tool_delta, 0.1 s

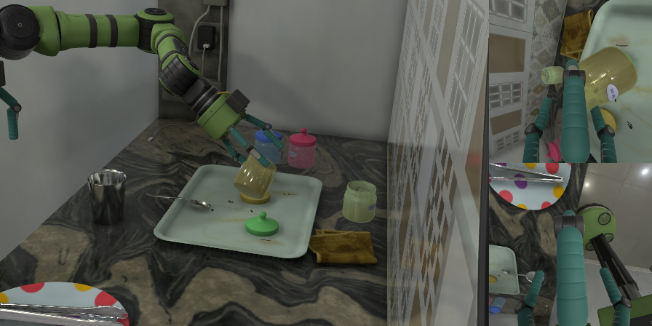R -384 352 873, 0 100 0, -84 0 -55, 102. L 63 458 1132, 75 63 -21, -61 54 -58, 68. Camera 594, 2 38 92, 100 -5 0

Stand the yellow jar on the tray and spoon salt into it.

R500500500 L501512488508507519485
